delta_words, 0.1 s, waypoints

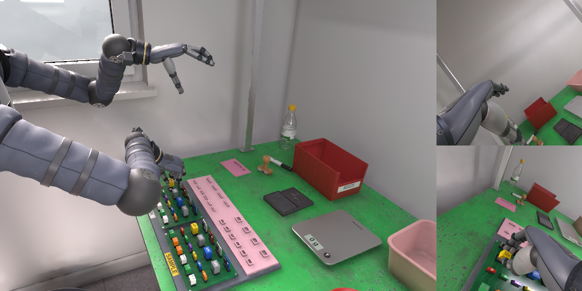R -145 604 893, -5 98 18, 91 -3 41, 11, tips 15 34 124, 24 60 125, 6 60 125, -10 42 56, -22 41 51. L -58 230 867, 66 74 13, -73 67 -15, 96, tips 15 12 123, 21 -106 124, 4 -106 125, -13 -107 122, -28 -104 102. Base. Camera 1421, 1 46 89, 100 -3 0

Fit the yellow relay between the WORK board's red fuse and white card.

R down 1 tipaway 0 close 11t501513496i499494498m500494497r501499500l501499501 L right 0 tipaway 0
